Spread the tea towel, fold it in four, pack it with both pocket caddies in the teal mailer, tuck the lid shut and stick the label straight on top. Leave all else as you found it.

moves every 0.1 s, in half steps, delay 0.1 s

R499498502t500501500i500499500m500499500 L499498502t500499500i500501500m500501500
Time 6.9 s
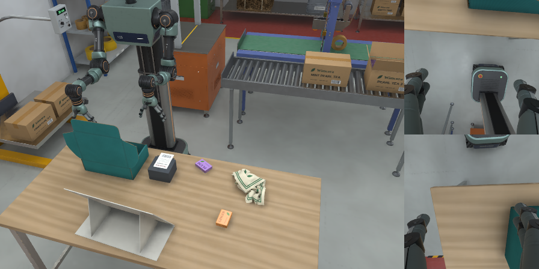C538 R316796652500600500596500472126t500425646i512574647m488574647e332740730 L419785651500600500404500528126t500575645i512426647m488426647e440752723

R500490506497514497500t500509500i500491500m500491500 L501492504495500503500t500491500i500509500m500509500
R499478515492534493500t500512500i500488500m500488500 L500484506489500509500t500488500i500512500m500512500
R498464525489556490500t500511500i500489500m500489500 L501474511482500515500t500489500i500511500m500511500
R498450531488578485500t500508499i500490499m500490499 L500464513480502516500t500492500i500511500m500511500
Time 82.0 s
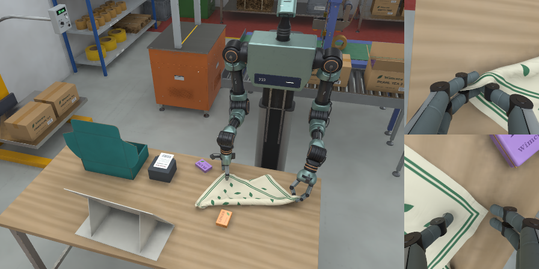C538 R523822568500600500495500600056t500463646i512536646m488536647e547767644 L605815514465583456411485543000t500515644i512503646m488507644e648768617

hold
hold
hold
R500504500t500504500i500496500m500496500
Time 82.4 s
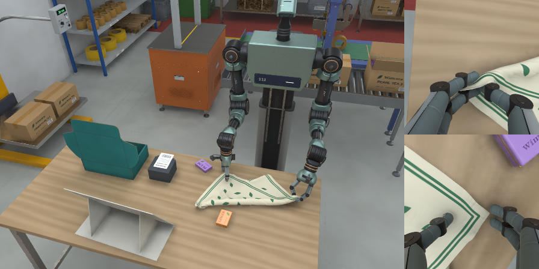C538 R523824568500600500495500600056t500463645i512536646m488536646e546767644 L605815514465583456411485543000t500515644i512503646m488507644e648768617

R501502498t500505500i500495500m500495500
R501502496t500505500m500495500
R501504496t500505500i500495500m500495500
R501504498t500505500i500495500m500495500
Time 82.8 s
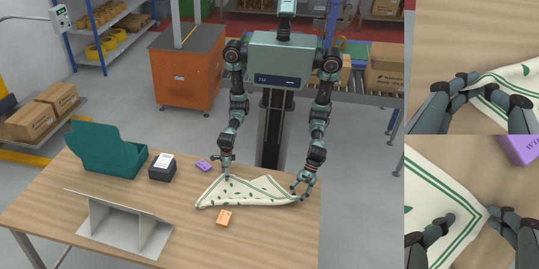C538 R523824567500600500495500600049t500467645i512532646m488533646e546767643 L605815514465583456411485543000t500515644i512503646m488507644e648768616

R501504498t500505500
R501504498t500505500i500495500m500495500
R501504498t500505500i500495500m500495500
R501504498t500505500m500495500
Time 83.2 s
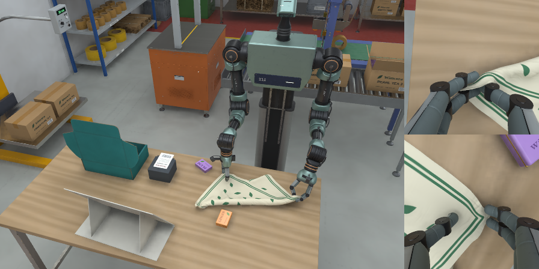C538 R523824566500600499495501600040t500471645i512526646m488530646e546767642 L606815514465583456411485543000t500515644i512503646m488507644e648768616

R501504498t500505500i500496500m500495500
R501504498t500505500i500496500m500495500
R501504498t500505500i500496500m500495500
R501504498t500504500i500496500m500495500
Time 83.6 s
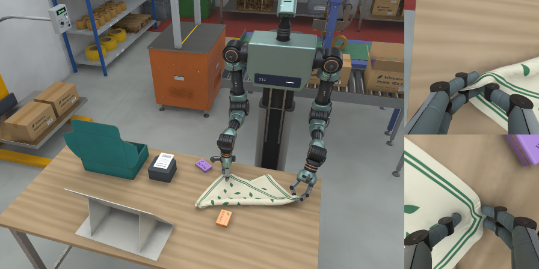C538 R523824564500600499495501600029t500477645i512521646m488524646e546767641 L606815514465583456411485543000t500515644i512503646m488507644e648768616

R501504498t500504500i500496500m500495500
R500504500t500504500i500496500m500496500
R500504500t500504500i500496500m500496500
R501504498t500504500i500496500m500496500
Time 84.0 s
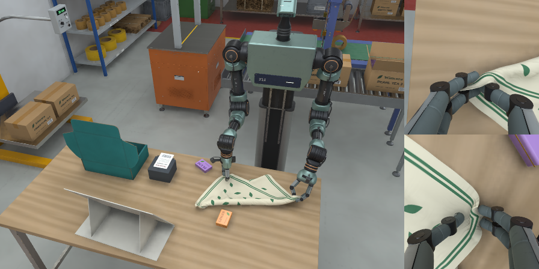C538 R523824564500600499495501600021t500481645i512518646m488520646e546767640 L606815514465583456411485543000t500515644i512503646m488507644e648768616

R501502498t500504500i500496500m500496500
R501502498i500496500m500496500
R501502498t500503500i500495500m500496500
Rt500503501m500496500
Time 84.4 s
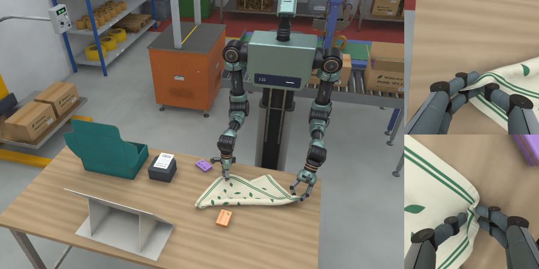C538 R523824562500600500495500600012t500485645i512513646m488515646e546766639 L605815514465583456411485543000t500515644i512503646m488507644e648768617

Rt500503501i500495500m500496500
Rt500504500i500495500m500496500
R501504504t500505500i500495500m500496500
Ri500495500m500496500
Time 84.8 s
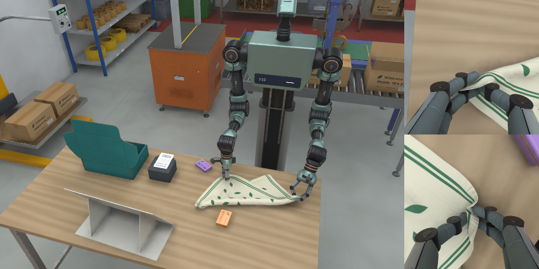C538 R523824562500600499495501600004t500488645i512509647m488511646e546766639 L606815514465583456411485543000t500515644i512503646m488507644e648768617

Rt500504500i500494500m500495500
Rt500499500m500495500
Ri500498499m500495500
Rm500495500
Rm500494500
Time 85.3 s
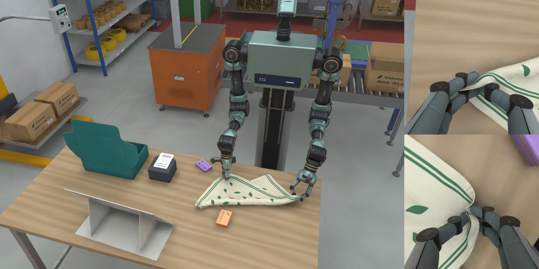C538 R523823562500600500495500600000t500489646i512506647m488505647e546766639 L606815514465583456411485543000t500515644i512503646m488507644e648768617

Rt500504499i500495499m500498499
Rt500508497i500492497m500495497
R499502502t500512495i500488495m500492495
R499486502t500512495
R498468499
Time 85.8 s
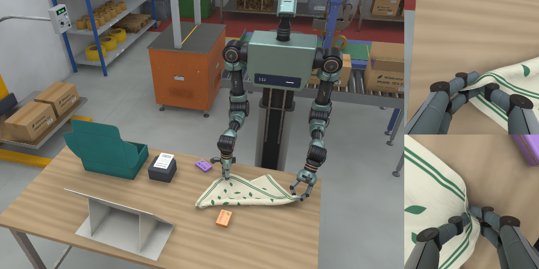C538 R523823562500600500495500600000t500490645i512505647m488504647e546766639 L605815514465583456411485543000t500515644i512503646m488507644e648768616

R499456497494500498500
R497454497489500494500
R493458496485500493500
R491464495484500492500
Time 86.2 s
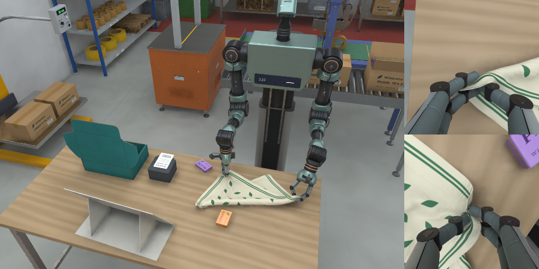C538 R522815561502600495495506600000t500491645i512505647m488504647e545767639 L606815514465583456411485543000t500515644i512503646m488507644e648768617

R493476496487500494500
hold
hold
hold
